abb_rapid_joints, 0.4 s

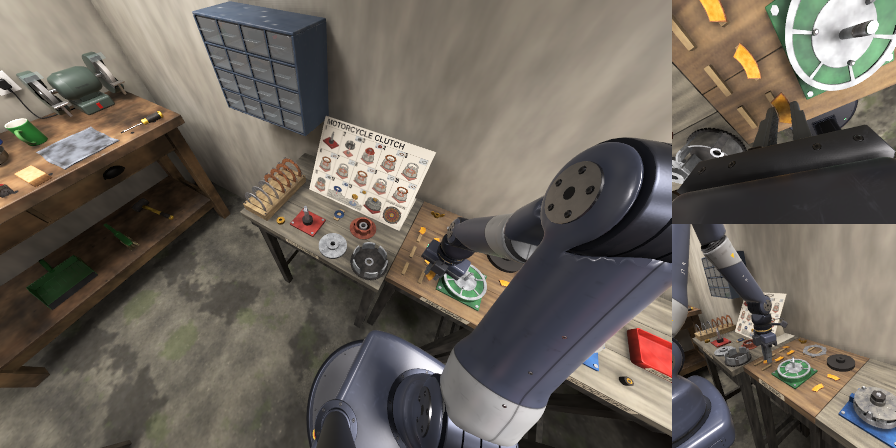R joints -14 35 110 1 35 23, 402 87 56, 0 1 -100, -17 -99 -1, 20. Torso joints 520. Base. Camera 2 193 715, 49 31 -81, 53 -85 0
MoveAbsJ [-13.9,34.8,110.1,0.8,35.2,23.1], vmax, fine, tool0;
g_MoveTo 20.4;
Set_torso [520.0];
Set_base [0.0,0.0,0.0];

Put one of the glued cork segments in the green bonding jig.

MoveAbsJ [2.3,32.0,110.0,0.8,38.3,46.3], vmax, fine, tool0;
g_MoveTo 16.1;
Set_base [-0.1,-0.2,0.0];
